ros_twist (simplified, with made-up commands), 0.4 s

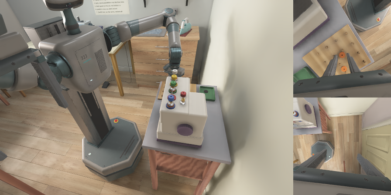R 404 -446 472, 0 0 -100, 0 -100 0, 128. L 481 305 50, -1 0 -100, -97 24 1, 38. Base. Camera 710 -507 693, -37 66 -66, 90 43 -7

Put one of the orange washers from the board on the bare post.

right_twist: {linear: {x: 0.000, y: 0.000, z: 0.000}, angular: {x: 0.00, y: 0.00, z: 0.00}}
right_gripper: {position: 0.128}
left_twist: {linear: {x: 0.000, y: -0.001, z: -0.045}, angular: {x: 0.00, y: 0.00, z: 0.00}}
left_gripper: {position: 0.038}
cmd_vel: {linear: {x: 0.000, y: 0.000}, angular: {z: 0.000}}
